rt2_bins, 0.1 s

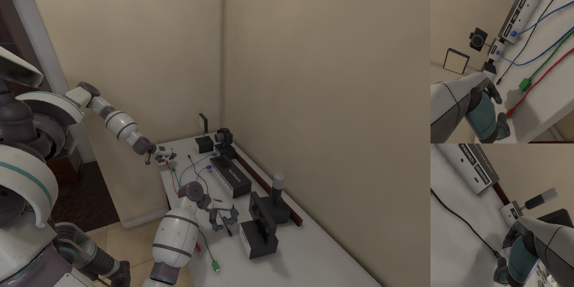R 602 -108 36, 10 -42 -90, 100 5 9, 16, tips 24 33 134, 26 84 135, 8 54 93. L 425 517 36, 4 47 -88, -99 -7 -9, 12, tips 24 -35 133, 26 -81 135, 9 -54 93. Base. Camera 362 -608 805, 30 81 -51, 94 -35 -1

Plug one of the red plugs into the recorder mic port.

0 128 128 128 128 128 128 221 128 128 128 128 128 128 128 128 128 128 132 123 128 128 126 230 128 128 128 128 128 128 128 128 128 128 128 128
